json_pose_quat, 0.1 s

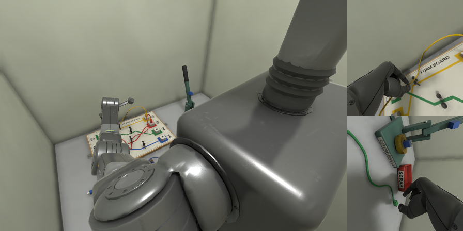R 296 -440 47, -23 -64 -73, 94 -33 0, 12, tips 15 28 124, 15 66 125, 6 44 74, -10 40 66, -21 39 60. L 666 73 68, 0 0 -100, -100 3 0, 0, tips 15 -38 125, 16 -55 126, 7 -44 74, -10 -40 67, -22 -39 60. Base. Camera -55 244 674, 60 -50 -63, -63 -78 1
{"right": {"position": [0.296, -0.440, 0.047], "rotation": [0.213, 0.759, 0.537, -0.299], "gripper": 0.012, "thumb": [0.015, 0.028, 0.124], "index": [0.015, 0.066, 0.125], "middle": [0.006, 0.044, 0.074], "ring": [-0.010, 0.040, 0.066], "little": [-0.021, 0.039, 0.060]}, "left": {"position": [0.666, 0.073, 0.068], "rotation": [0.000, 0.695, -0.719, 0.000], "gripper": 0.000, "thumb": [0.015, -0.038, 0.125], "index": [0.016, -0.055, 0.126], "middle": [0.007, -0.044, 0.074], "ring": [-0.010, -0.040, 0.067], "little": [-0.022, -0.039, 0.060]}, "base": [0.000, 0.000, 0.000]}

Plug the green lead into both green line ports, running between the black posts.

{"right": {"thumb": [0.015, 0.028, 0.125], "index": [0.015, 0.065, 0.126], "middle": [0.006, 0.043, 0.074]}, "left": {"position": [0.667, 0.072, 0.048], "thumb": [0.016, -0.038, 0.124], "little": [-0.021, -0.040, 0.060]}}
